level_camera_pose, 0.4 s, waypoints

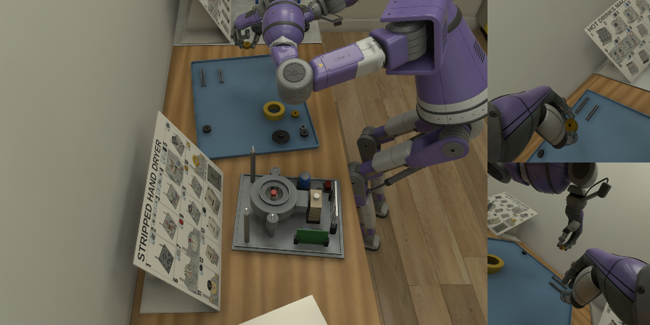R 116 896 1271, -54 82 -19, -77 -57 -27, 12, tips 15 33 124, 23 60 126, 6 60 126, -10 41 66. L -1 837 1173, -3 100 0, 97 3 -22, 21, tips 14 -28 124, 24 -64 125, 6 -64 126, -10 -44 56. Base. Camera 1027, -1 78 63, 100 1 0
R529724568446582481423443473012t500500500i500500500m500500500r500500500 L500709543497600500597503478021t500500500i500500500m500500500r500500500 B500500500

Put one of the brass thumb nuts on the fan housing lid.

L500709543497600500597503478005t500492498i500503499m501504498 B488517528
